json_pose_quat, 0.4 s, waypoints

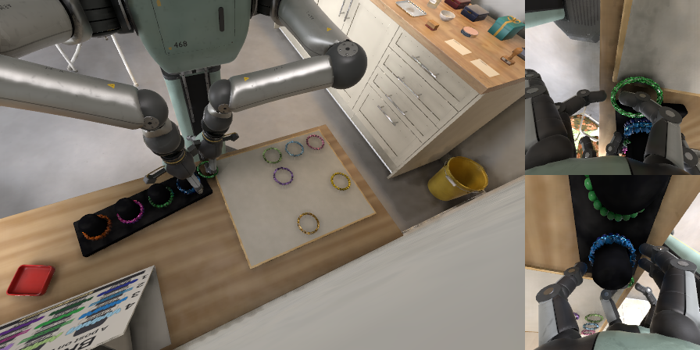R 388 -147 53, -6 10 -99, -94 -35 2, 78, tips 0 -49 145, 23 46 147, 0 47 147, -23 97 134. L 322 -83 14, -10 -24 -97, 99 3 -11, 16, tips 0 18 129, 23 -100 131, 0 -16 130, -23 -102 130. Base. Camera 780 -141 713, -42 28 -86, 40 91 9
{"right": {"position": [0.388, -0.147, 0.053], "rotation": [0.024, -0.819, 0.571, 0.051], "gripper": 0.078, "thumb": [0.000, -0.049, 0.145], "index": [0.023, 0.046, 0.147], "middle": [0.000, 0.047, 0.147], "ring": [-0.023, 0.097, 0.134]}, "left": {"position": [0.322, -0.083, 0.014], "rotation": [0.048, 0.686, 0.716, -0.120], "gripper": 0.016, "thumb": [0.000, 0.018, 0.129], "index": [0.023, -0.100, 0.131], "middle": [0.000, -0.016, 0.130], "ring": [-0.023, -0.102, 0.130]}, "base": [0.000, 0.000, 0.000]}

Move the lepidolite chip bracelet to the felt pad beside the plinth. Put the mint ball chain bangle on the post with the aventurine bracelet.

{"right": {"gripper": 0.079, "index": [0.023, 0.047, 0.147], "middle": [0.000, 0.048, 0.147], "ring": [-0.023, 0.102, 0.129]}, "left": {"position": [0.322, -0.081, 0.020], "thumb": [0.000, 0.018, 0.128], "index": [0.023, -0.103, 0.128], "ring": [-0.023, -0.102, 0.129]}}
